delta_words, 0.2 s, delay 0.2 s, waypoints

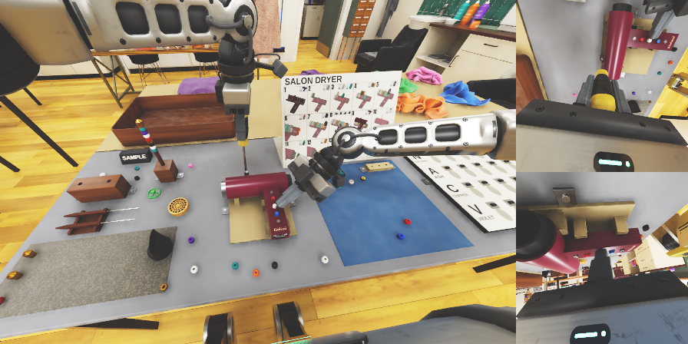R 63 381 248, -65 71 -27, 38 0 -92, 0. L -40 242 364, 0 100 0, 0 0 -100, 29. Base. Head -8 47. Camera 455, 0 73 68, 100 0 0

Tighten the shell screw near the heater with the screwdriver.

R left 1 down 3 near 1 tipaway 0 L right 3 up 1 near 2 ccw 56 close 9 B500500500 E496500
